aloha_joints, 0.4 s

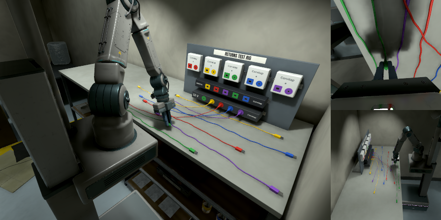R joints -45 35 -32 141 -4 15 112, 361 12 42, -1 -34 -94, 100 -2 0, 12. Torso joints 594. Base. Camera -162 -503 551, 60 62 -51, 72 -69 2
[-0.793, 0.617, -0.563, 2.457, -0.070, 0.258, 1.960, 0.11, 0.594, 0.000, 0.000, 0.000]

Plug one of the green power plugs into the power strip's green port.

[-0.747, 0.475, -0.558, 2.330, -0.306, 0.358, 1.695, 0.00, 0.594, 0.000, 0.000, 0.000]
